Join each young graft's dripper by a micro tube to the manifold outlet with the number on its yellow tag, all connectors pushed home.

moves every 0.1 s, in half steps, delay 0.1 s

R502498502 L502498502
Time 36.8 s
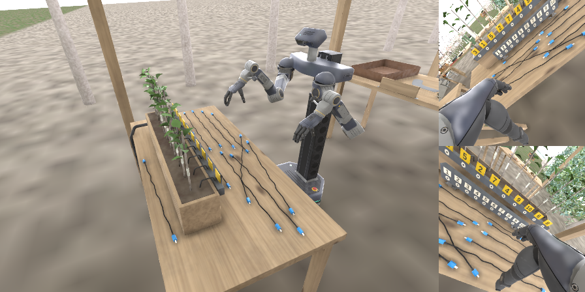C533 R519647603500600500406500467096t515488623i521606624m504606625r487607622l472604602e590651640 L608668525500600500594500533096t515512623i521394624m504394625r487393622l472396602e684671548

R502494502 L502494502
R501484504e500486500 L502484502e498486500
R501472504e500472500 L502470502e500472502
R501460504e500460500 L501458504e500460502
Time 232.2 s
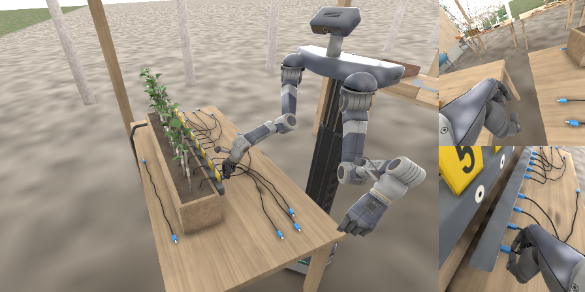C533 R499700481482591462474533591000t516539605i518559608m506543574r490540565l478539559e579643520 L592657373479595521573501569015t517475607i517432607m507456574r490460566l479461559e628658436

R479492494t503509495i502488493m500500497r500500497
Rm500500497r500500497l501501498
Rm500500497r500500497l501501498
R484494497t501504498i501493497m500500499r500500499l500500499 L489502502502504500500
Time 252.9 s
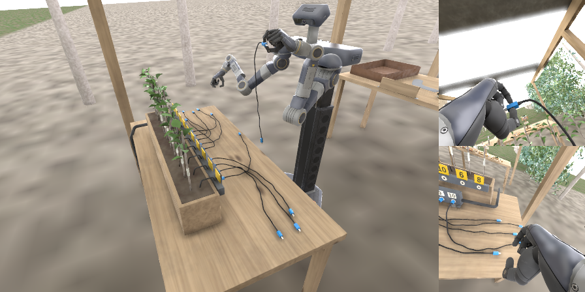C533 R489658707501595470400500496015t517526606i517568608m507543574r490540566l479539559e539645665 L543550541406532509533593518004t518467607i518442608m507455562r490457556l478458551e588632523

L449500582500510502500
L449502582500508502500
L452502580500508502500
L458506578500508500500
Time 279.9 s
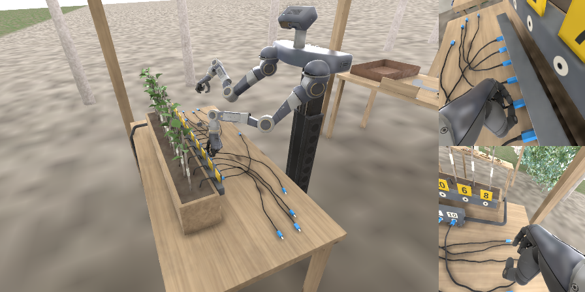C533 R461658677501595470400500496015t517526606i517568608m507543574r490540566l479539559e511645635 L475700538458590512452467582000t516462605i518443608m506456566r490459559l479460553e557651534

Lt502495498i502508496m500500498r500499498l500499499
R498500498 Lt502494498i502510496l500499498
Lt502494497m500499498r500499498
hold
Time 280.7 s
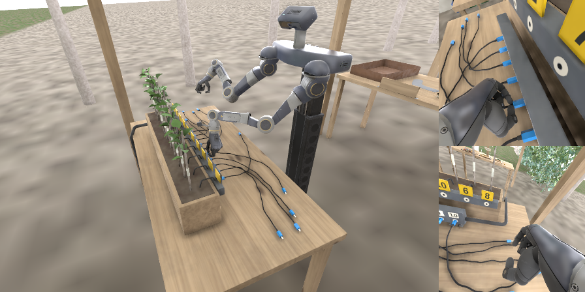C533 R463658673501595470400500495015t517526606i517568608m507543574r490540566l479539559e514648629 L475700538457589512453467582000t516460604i518443608m506455564r490458557l478459552e558652532

R532508406498494500500 L525466499500504500500t500505501i500496500
R539508406498496500500 L542454502498510500500t500508502i499493500m500500502r500500502l500501501
R539508406498496500500e551530437 L558450505496514501500t500511501i499491500m500501506r500502503l500501504
R537508405498494500500e555526439 L562446498494518501500t500509501m500500506r500501506l500501503
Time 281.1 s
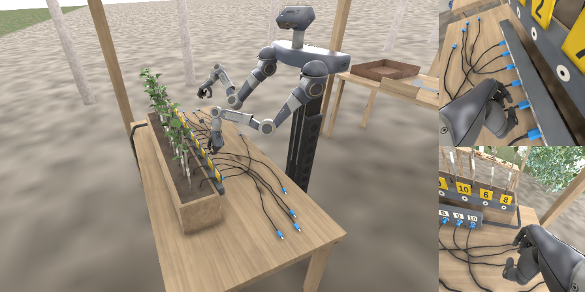C533 R469661652502595469400500493015t517526606i517568608m507543574r490540566l479539559e524655615 L481693538457589513457467584005t516467606i518437608m506456565r490459558l478459552e563657529

R533510404e562528445 L558446485492522500500t501506501m500500506l501502503
R531512404498496500500e568528452 L554444466492526500500m500500504r500500504l501502503
R531510402498494500500 L553442449494526499500m500500503
R533510403498494500500 L551438439494524499500m500500502r500500502
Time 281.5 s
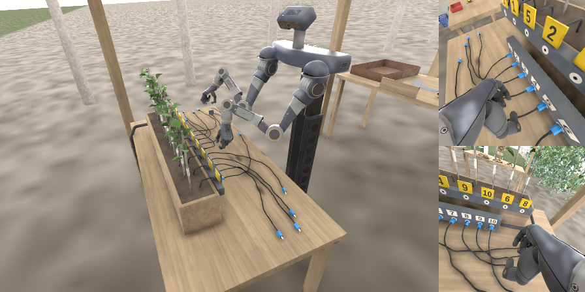C533 R477664628503595468401500488015t517526606i517568608m507543574r490540566l479539559e540662604 L495679532459590516475472593015t517474607i517432607m506457573r490460564l479462557e572662522

R533510404498496498500 L547440434494524501500l500500502e537522499
R533510404498496500500 L551450428492524500500e541526510
R532510406496496499500 L553460425492524500500
R533510404498494500500 L554468421492526500500l500499501
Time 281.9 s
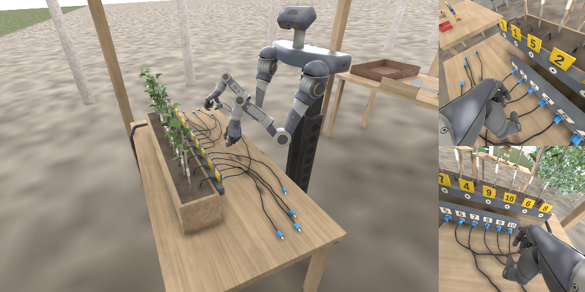C533 R483666610505594467401500486015t517526606i517568608m507543574r490540566l479539559e558667602 L504669518462591518491476597015t517474607i517432607m506456574r490460566l479462559e581667520

R531512404498494500500e568514507 L555478417492526500500
R533512404498496500500e559510509 L557486415492524500500
R533510404498496500500e553508512 L557490415494524501500
R532510406498494500500e542506512 L559490418494526501500
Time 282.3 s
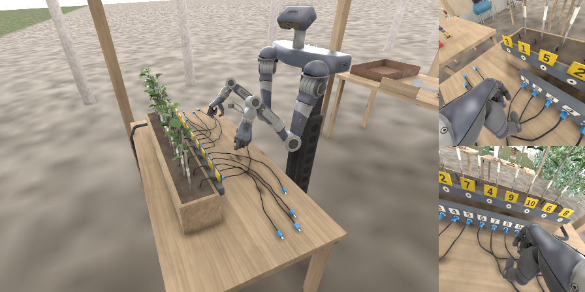C533 R490669586506594466402500482015t517526606i517568608m507543574r490540566l479539559e571670604 L518664497465591521512482598015t517474607i517432607m506456574r490460566l478461559e592670516

R532510406498494500500e535502509 L559490418492526500500
R532512406498496500500e530500504 L557490415492524500500
R532512406498496500500e525498497 L557490415492524500500
R531510404498496500500e520494490 L559492416492526500500
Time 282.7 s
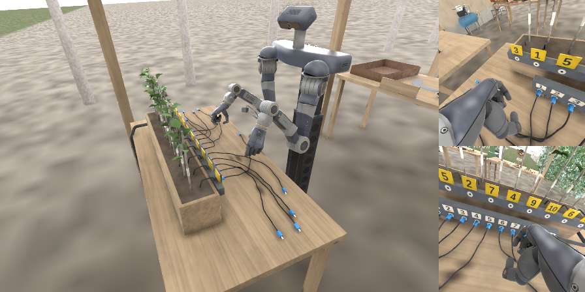C533 R497671565508594466402500478015t517526606i517568608m507543574r490540566l479539559e578670605 L531662478469592522530487594015t517474607i517432607m506456574r490460566l478461559e600671514

R530510406498496500500e518492483 L559490416492526500500
R532510406498494500500e518490479 L559490416492524500500
R532510406498494502500e517486475 L559490418492524500500
R532510408498496502500 L557488417492524500500
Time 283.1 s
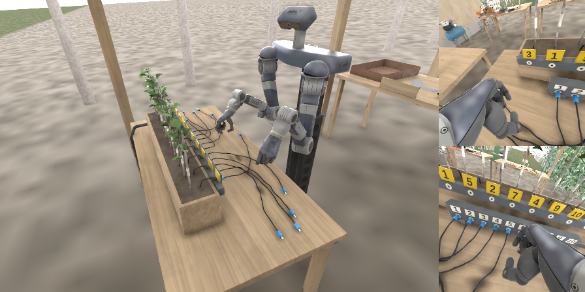C533 R503674546510593465403500475015t517526606i517568608m507543574r490540566l479539559e582668601 L542661462472593523546492588015t517474607i517432607m506456574r490460566l478461560e604670508

R532510408498496500500 L557488417492526500500
R530510408498496500500 L559490418492526500500
R530510408498496500500 L558490420492524500500
R532510408496496499500 L556488423492522500500
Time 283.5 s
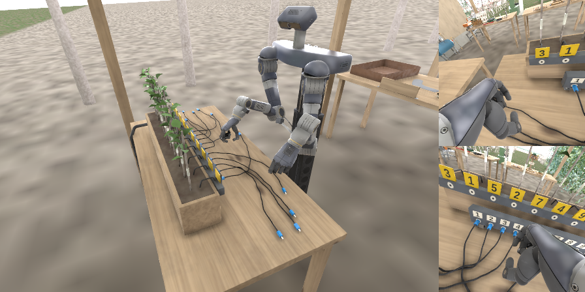C533 R511677522511593465404500471015t517526606i517568608m507543574r490540566l479539559e584663594 L556658440477595523564497577015t517474607i517432607m506456574r490460566l478461560e606664497

R532510410496496499500e508472461 L551490428494522501500
R529510414498496502500e506470460 L539492446494516499500
R528508420498496502500e501470464 L525494468496510499500
R522506441498496500500 L512496488
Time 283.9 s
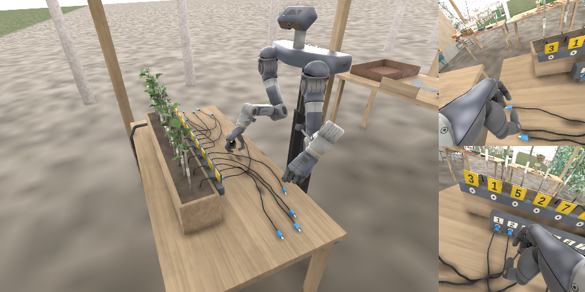C533 R516679504512592464405500469015t517526606i517568608m507543574r490540566l479539559e585657586 L564657428480595522573500569015t517474607i517432607m506456574r490460566l478461560e609658489

R513502464
R507500485 L501498504498500500500
L499498504
hold
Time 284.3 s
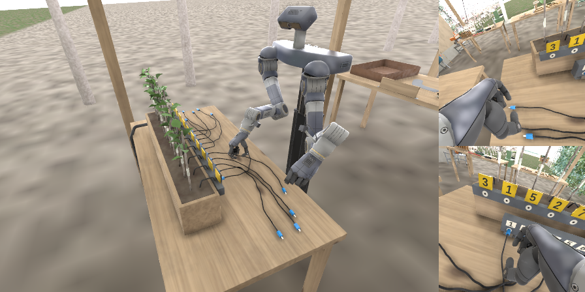C533 R519680496513592464405500467015t517526606i517568608m507543574r490540566l479539559e585655583 L565657427480596522574500568015t517474607i517432607m506456574r490460566l478461560e609658489

hold
L502498502
hold
R499498504 L501498504
L501498506
hold
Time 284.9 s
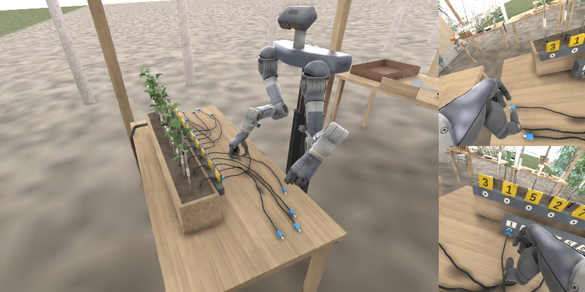C533 R519680496513592463405500467015t517526606i517568608m507543574r490540566l479539559e585655583 L565657427480596522574500568015t517474607i517432607m506456574r490460566l478461560e609658489

R501498504
hold
hold
B500502500
B500507500
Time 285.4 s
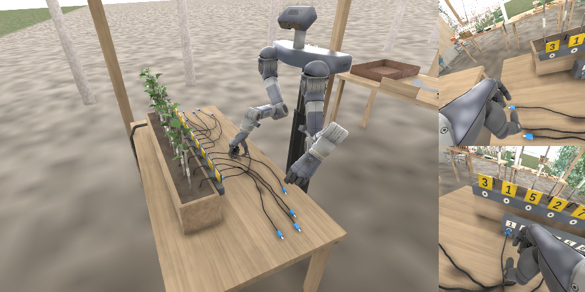C533 R519679496513592463405500467015t517526606i517568608m507543574r490540566l479539559e585655583 L565657427480596521574500568015t517474607i517432607m506456574r490460566l478461560e609658489

L502498502 B500515501
B500523501
B499531501
B499538501
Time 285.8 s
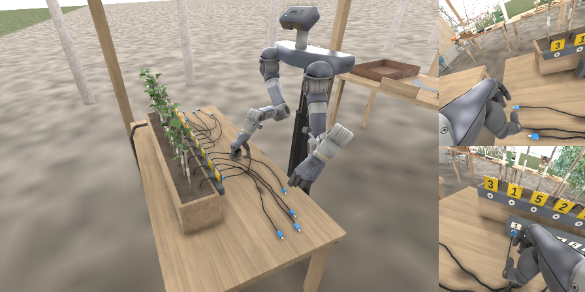C533 R522679488513592463406500467015t517526606i517568608m507543574r490540566l479539559e589655575 L569657419480596521573500568015t517474607i517432607m506456574r490460566l478461560e613658480

B499544501
B500548501
B499551502
B499554502
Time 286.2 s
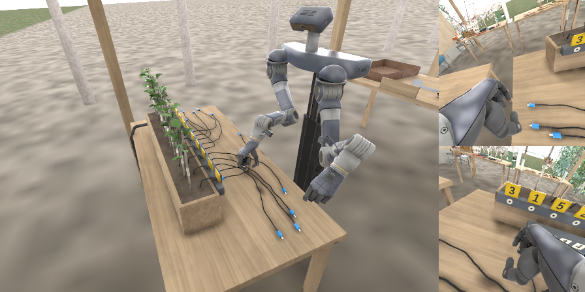C533 R533680465513592463406500467015t517526606i517568608m507543574r490540566l479539559e597655555 L580657396480596521573500568015t517474607i517432607m506456574r490460566l478461560e622658461

B499557501
B500558501
B499557502
B499555502
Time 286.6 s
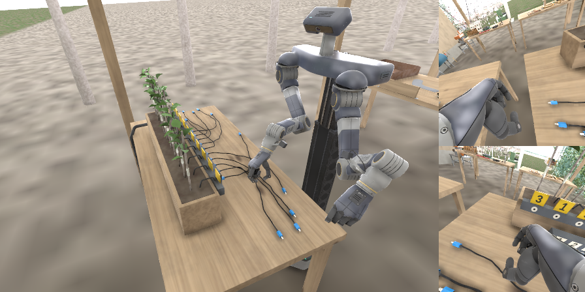C533 R544680441513592464406500466015t517526606i517568608m507543574r490540566l479539559e607655532 L591657373480596521573500569015t517474607i517432607m506456574r490460566l478461560e633658438

B499552501
B499548501
B499543501
B500538501
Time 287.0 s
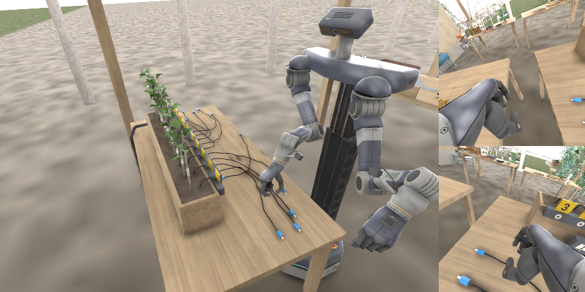C533 R552680423513592464406500466015t517526606i517568608m507543574r490540566l479539559e616655513 L600657354480596521573500569015t517474607i517432607m506456574r490460566l478461560e642659418

B500532501
B500524501
B500516501
B500509501
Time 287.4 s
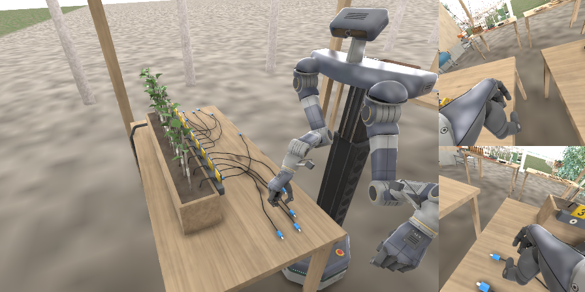C533 R556680414513592464406500466015t517526606i517568608m507543574r490540566l479539559e621655502 L604657345479595521572500569015t517474607i517432607m506456574r490460566l478461560e647659408

hold
hold
hold
hold
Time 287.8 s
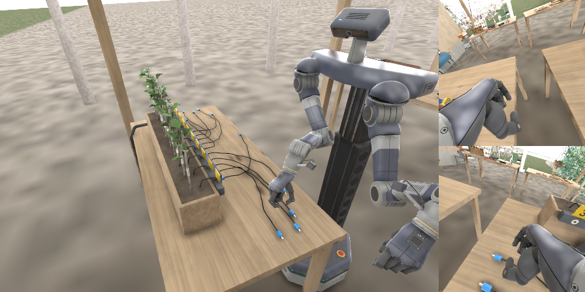C533 R556679414513592463406500466015t517526606i517568608m507543574r490540566l479539559e621655501 L604657345480596521572500569015t517474607i517432607m506456574r490460566l478461560e647659407

hold
hold
hold
hold
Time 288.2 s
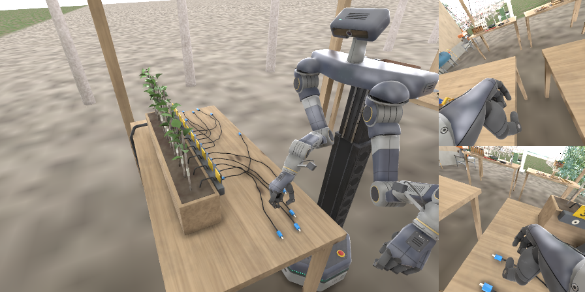C533 R557679413513592464406500466015t517526606i517568608m507543574r490540566l479539559e621655501 L605657345479596521572500569015t517474607i517432607m506456574r490460566l478461560e647658407

hold
hold
R497532504
R495562503500502500500
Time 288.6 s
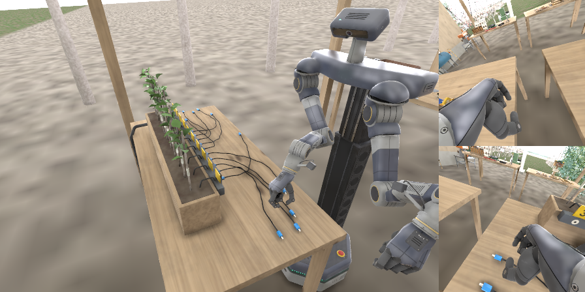C533 R556684413513592464406500466015t517526606i517568608m507543574r490540566l479539559e621656502 L604657345479596521572500569015t517474607i517432607m506456574r490460566l478461560e647658407

R495570505
R495562505
R497554504
R500544502
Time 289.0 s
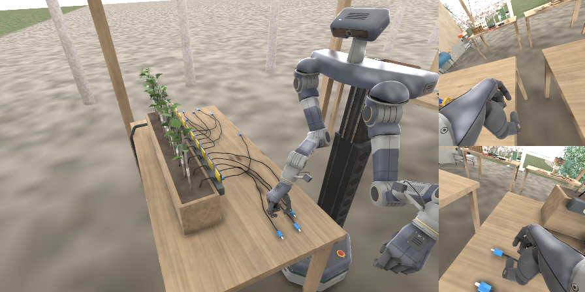C533 R555698413513592464406500466015t517526606i517568608m507543574r490540566l479539559e619659505 L604657345480596521572500569015t517474607i517432607m506456574r490460566l478461560e647658407

R502526502
hold
hold
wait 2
R497516483
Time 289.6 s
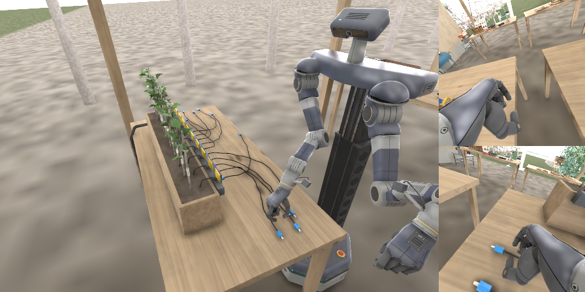C533 R555700413513592464406500466015t517526606i517568608m507543574r490540566l479539559e618660506 L604657345480596521572500569015t517474607i517432607m506456574r490460566l478461560e647658407

R495536464
R495540462
R497536471
R499532484
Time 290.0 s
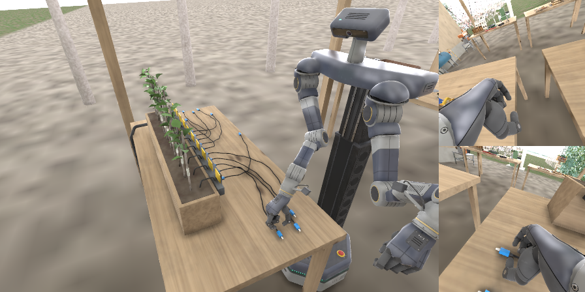C533 R554708406513592464406500466015t517526606i517568608m507543574r490540566l479539559e614656501 L604657345480596521572500569015t517474607i517432607m506456574r490460566l478461560e647658407

R501526496
R502522502
R502518502
R502510502 L502498502
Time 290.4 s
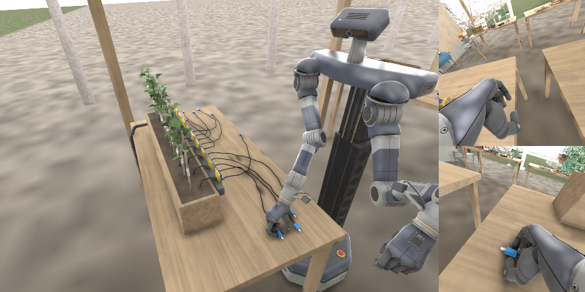C533 R554713404513592463406500467015t517526606i517568608m507543574r490540566l479539559e612656500 L604657345479596521572500569015t517474607i517432607m506456574r490460566l478461560e647658407

hold
R501506504500500500500
hold
Rt500499501
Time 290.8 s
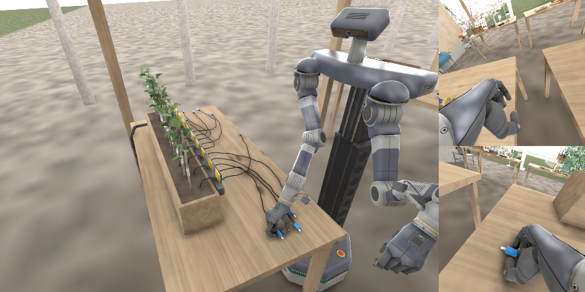C533 R554713404513592463406500467015t517526606i517568607m507543574r490540566l479539559e611656500 L605657345479596521572500569015t517474607i517432607m506456574r490460566l478461560e647658407

R501504504t500504501i500495501
R501502504
R501500504
Rt500503500i501495500
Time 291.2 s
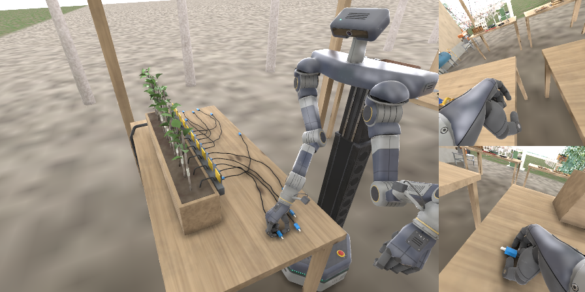C533 R554713404513592463406500467011t518528607i518564608m507543574r490540566l479539559e611656500 L604657345480596521572500569015t517474607i517432607m506456574r490460566l478461560e647658407

Ri501494500
Rt500502500
Rt500503500
R504502503t500502499i500497498
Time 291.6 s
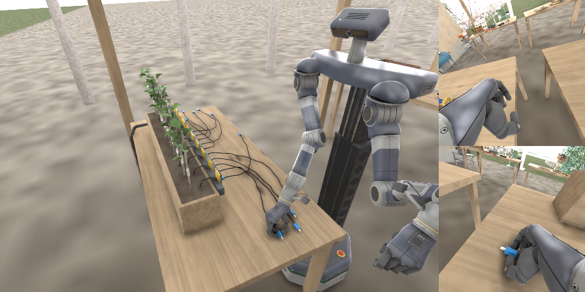C533 R554713404513592463406500467006t518530607i518559609m507543574r490540566l479539559e612656500 L605657345479596521572500569015t517474607i517432607m506456574r490460566l478461560e647658407

R504496503t500507496i501493495m500500497r500500498l500501498
R503486505500502500500t501511494i502488493r500500497l501500497
R501470504498508498500t501509495i502490495m500500497l501501497e514492492
R499454504497514493500t500504498i501495499m500500497r500500497l501501497
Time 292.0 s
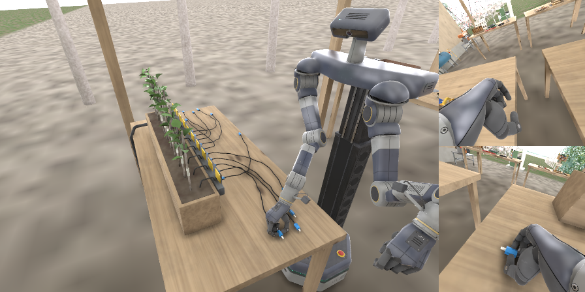C533 R554711405513592462405501469003t518533606i519557606m507543571r490540564l479539557e613656500 L604657345480596521572500569015t517474607i517432607m506456574r490460566l478461560e647658407

R496440511498518491500t500502498i501497499m500500497r500500497
R490434522498524491500m500500497l500500498
R483434535498526489500t500502498m500500497r500500497l500500498
R472436548496526489500t500503498i501494497m500500497l500500498
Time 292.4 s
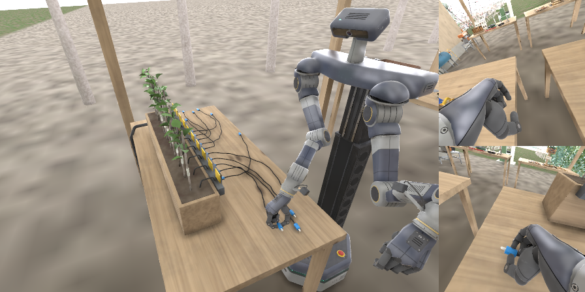C533 R552697409512590458401507486003t518533606i519559607m507543568r490540560l479540554e617654499 L605657345479596521572500569015t517474607i517432607m506456574r490460566l478461560e647658407

R466438559496528489500t500505497i501493496m500500497r500501497l500501498
R460442570498528489500t500506497i501492496m500500497l500501498e509492496
R459444574498526489500t500507496i501491496r500501498e508490491
R457444573496526489500t501508495i502490495m500501498l500501499
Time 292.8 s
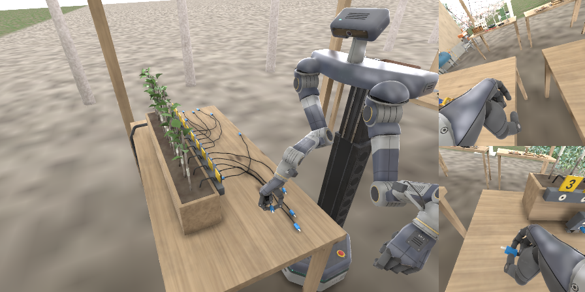C533 R543684423510588454401515506003t518533606i519558607m507544564r490541558l479541552e620653499 L604657345480596521572500569015t517474607i517432607m506456574r490460566l478461560e647658407

R457448575496528487500t501509495i502489495r499501499
R455456577498528487500t501512494i502487494m500501499
R452466578498528489500t501510495i500488495r499501499
R451476582496528489500t501509496i500490496r500501499
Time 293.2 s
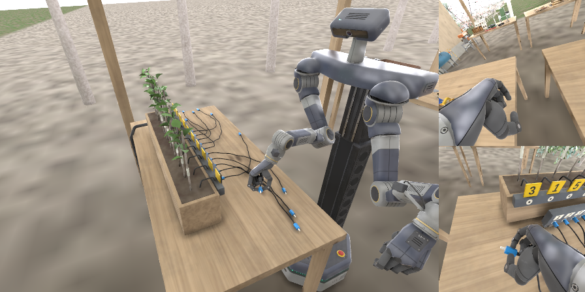C533 R533674439508586449407524526003t518534606i519558608m507545563r490542557l478542551e618651496 L604657345479596521572500569015t517474607i517432607m506456574r490460566l478461560e647658407

R451486586496528489500t500505498i500494498l500500499e480490488
R449496586498528489500r500502499e476490487
R448500588498526489500t500505497e469492490
R448502588498526489500i501493497r500501500
